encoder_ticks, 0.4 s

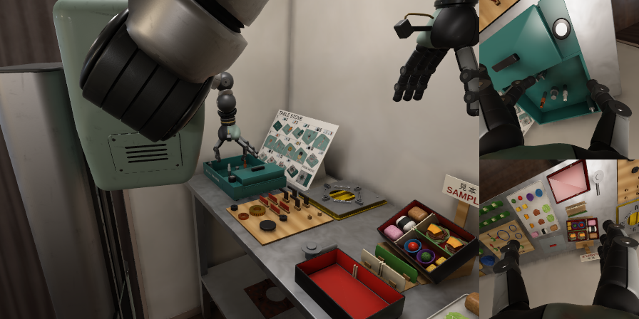R joints 140 13 -127 88 -71 49 67, 550 -103 1334, 0 0 -100, 0 100 0, 126, tips 0 -75 145, 23 74 147, 0 74 147, -23 74 147. L joints 87 105 -106 102 -67 -4 72, 297 624 991, 6 2 -100, -97 24 -5, 83, tips 0 55 145, 23 -103 129, 0 -45 146, -23 -102 129. Torso joints 888. Base. Camera 99 -581 1432, 18 92 -34, 98 -20 -3
3642,2197,607,3044,1238,2607,2805,126,0,-75,145,23,74,147,0,74,147,-23,74,147,3033,3239,841,3210,1286,1998,2872,83,0,55,145,23,-103,129,0,-45,146,-23,-102,129,888,0,0,2048

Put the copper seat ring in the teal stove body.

3641,2197,608,3044,1238,2606,2806,126,0,-75,145,23,74,147,0,74,147,-23,74,147,3034,3230,832,3338,1265,1956,2754,58,0,42,139,23,-103,129,0,-34,132,-23,-102,130,888,0,0,2048
